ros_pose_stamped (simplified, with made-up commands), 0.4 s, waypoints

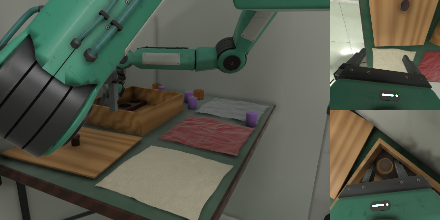R 655 -33 41, 26 34 -90, 79 -61 0, 56. L 407 217 151, 0 0 -100, 0 -100 0, 110. Base. Camera -95 666 371, 53 -79 -31, -83 -56 1
right_pose: {position: {x: 0.6553, y: -0.0328, z: 0.0410}, orientation: {x: -0.874, y: -0.432, z: -0.198, w: 0.098}}
right_gripper: {position: 0.0561}
left_pose: {position: {x: 0.4066, y: 0.2169, z: 0.1509}, orientation: {x: 1.000, y: 0.000, z: -0.001, w: 0.001}}
left_gripper: {position: 0.1100}
base: {forward: 0.0000, left: 0.0000, turn_left: 0.000}

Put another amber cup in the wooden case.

right_pose: {position: {x: 0.6542, y: -0.0335, z: 0.0477}, orientation: {x: -0.874, y: -0.433, z: -0.199, w: 0.098}}
left_pose: {position: {x: 0.4065, y: 0.2168, z: 0.1512}, orientation: {x: 1.000, y: 0.000, z: -0.001, w: 0.001}}
base: {forward: 0.0001, left: 0.0002, turn_left: 0.000}
